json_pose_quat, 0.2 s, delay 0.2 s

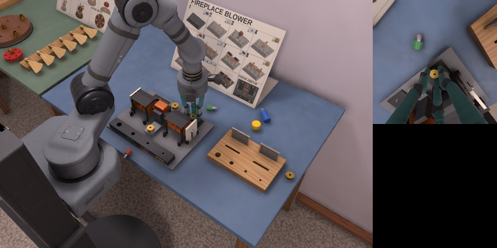R 485 -80 34, 0 0 -100, 6 -100 0, 24. Base. Camera -143 -593 940, 49 43 -76, 63 -78 -3
{"arm": {"position": [0.485, -0.080, 0.034], "rotation": [0.002, -1.000, -0.028, 0.001], "gripper": 0.024}, "base": [0.000, 0.000, 0.000]}

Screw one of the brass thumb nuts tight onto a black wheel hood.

{"arm": {"position": [0.484, -0.081, 0.033], "rotation": [0.002, -0.999, 0.052, 0.001], "gripper": 0.015}}
